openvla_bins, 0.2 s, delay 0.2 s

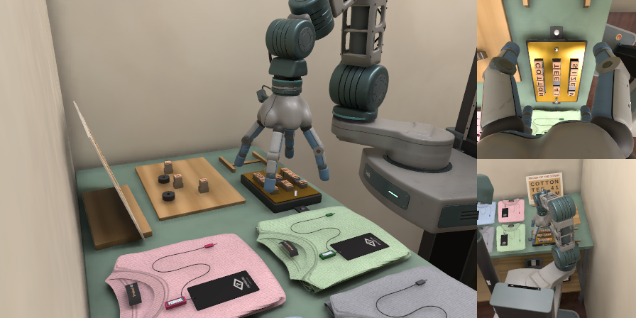R 91 16 747, -2 93 38, 94 15 -30, 160, tips 0 -93 157, 93 0 157, 0 93 158, -93 0 157. Base. Camera 353, 2 -93 -37

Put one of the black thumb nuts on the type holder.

99 124 128 127 152 137 216 128 134 128 124 128 128 128 124 128 133 128 128 128 128 128
